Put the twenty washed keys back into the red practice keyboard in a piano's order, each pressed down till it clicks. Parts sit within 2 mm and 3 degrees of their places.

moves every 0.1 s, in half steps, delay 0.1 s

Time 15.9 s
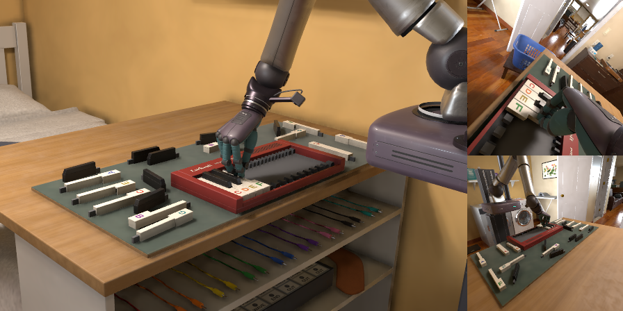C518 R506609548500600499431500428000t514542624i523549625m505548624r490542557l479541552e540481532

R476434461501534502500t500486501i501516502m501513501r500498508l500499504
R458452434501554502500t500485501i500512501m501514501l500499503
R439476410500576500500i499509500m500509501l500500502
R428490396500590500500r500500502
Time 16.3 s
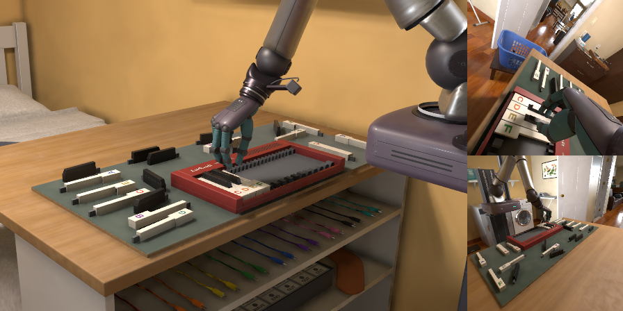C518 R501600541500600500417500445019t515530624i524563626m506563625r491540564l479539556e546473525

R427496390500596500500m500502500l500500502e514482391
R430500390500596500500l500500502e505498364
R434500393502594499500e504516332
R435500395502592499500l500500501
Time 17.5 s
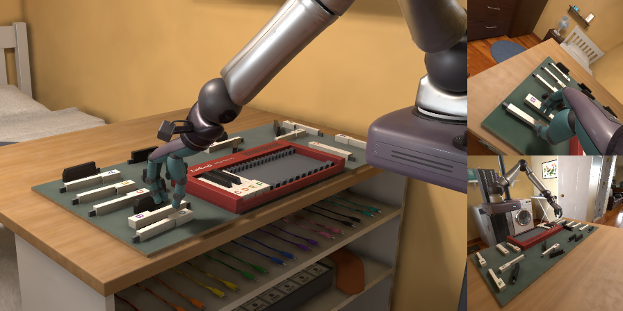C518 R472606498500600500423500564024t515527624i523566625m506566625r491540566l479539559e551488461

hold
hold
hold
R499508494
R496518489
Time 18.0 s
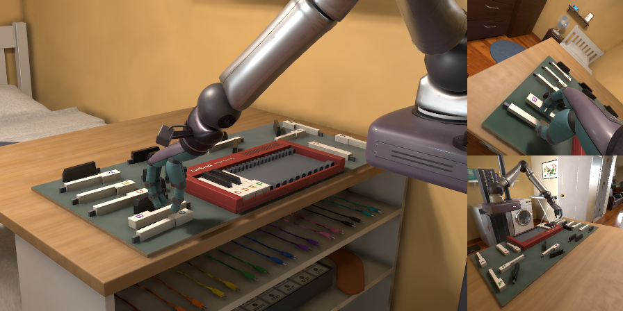C518 R471607498500600500423500564024t515527624i523566625m506566625r491540566l479539559e550490460

R494530485
R493536488
R495534491
R500528496t500505500i500495500m500495500
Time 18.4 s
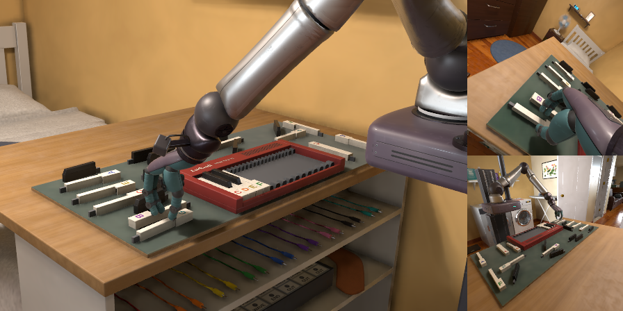C518 R470611496500600500423500564024t515527624i523566625m506566625r491540566l479539559e549494458

R502520499
Rt500505500i500495500m500495500
Rt500505500i500494500m500495500
Rt500504500i500495500m500495500
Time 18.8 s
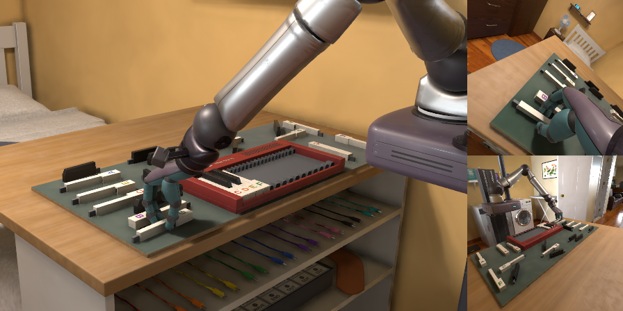C518 R470615496500600500423500564015t515532624i523562626m506561625r491540566l479539559e547498457

R501500502t500504500i500494500m500495500
Rt500502499i500498499m500499499
Rt501507497i500497498m500498498r499501499l500500499
Rt501513496i499495498m500496498r500500497l501500497
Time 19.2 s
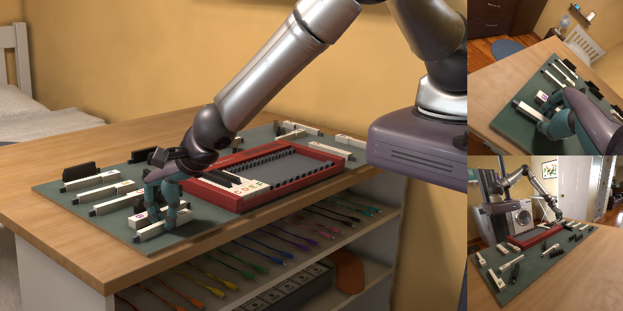C518 R470615496500600500423500564009t515533625i524557626m506558626r491540566l479539559e547498457

Rt501514496i499494498m500495498
Rt501512496r500500497
Rm499494497r500500497l500500498
Rl500500498
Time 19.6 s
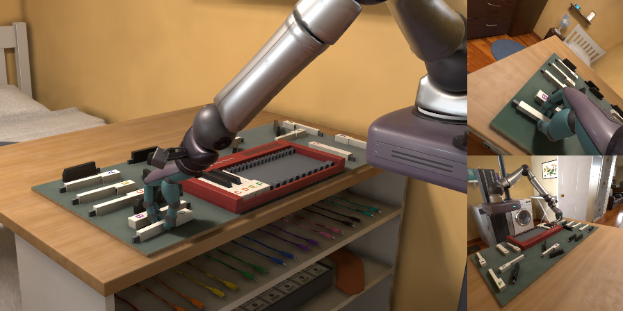C518 R470616496500600500423500564008t515535624i524558626m507558625r491540563l479539556e547498457

R503492501r500500497l500501498
R503482501
R503456501500502500500m500495498r500501497l500501498
R504424502500504500500
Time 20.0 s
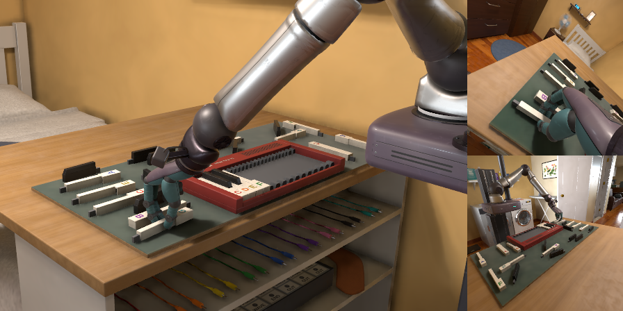C518 R470615496500600500423500564008t515535624i524558625m506558625r491540560l479540554e548497457

R513412513500512500500
R527422530500526500500r499501498l500501498
R546448557500548500500
R565472582500570500500e516496488
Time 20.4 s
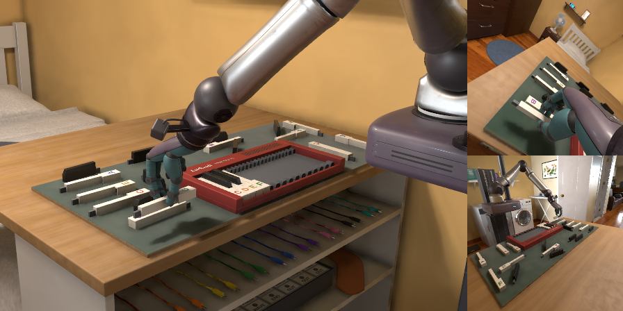C518 R471602498500600500428500569008t515535624i524558625m506558625r490541557l478541552e553489459

R580488603500588500500i499493498r500502499
R592496620500600500500
R599498627500608500500
R601500631502610499500
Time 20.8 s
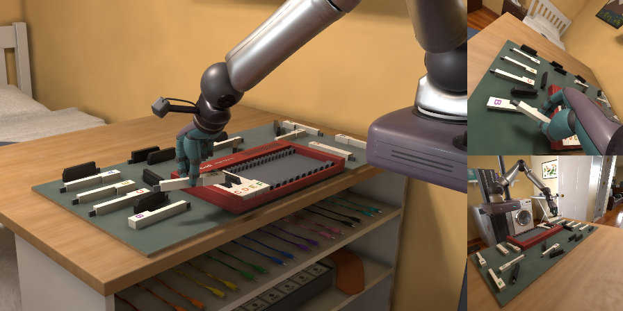C518 R483599513500600499466500594008t515535624i524557626m506558625r490543556l478542551e554489457

R600500629502610499500
R597500624501608497500
R589500614499598498500
R577502598499584498500
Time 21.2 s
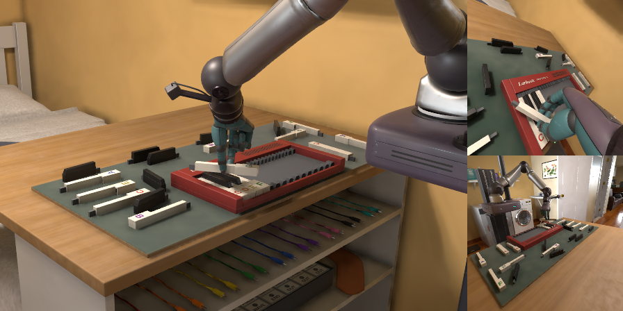C518 R500599535500600500528500596008t515535624i524557626m506558625r490543556l478542551e547492461

R562510577500566500500
R543518553502546499500
R526526531502528499500
R514530515
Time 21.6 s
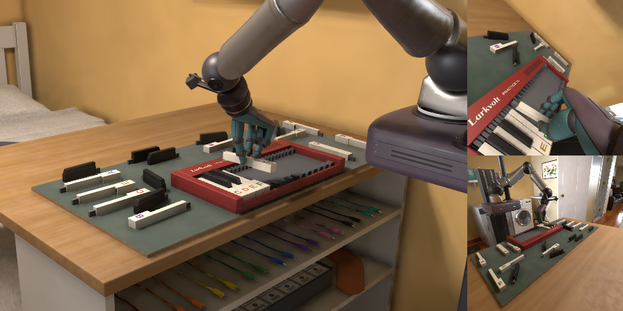C518 R511600549500600500565500576008t515535624i524557626m506558625r490543556l478542551e538496470

R509528507
R505520501
R503512501
hold
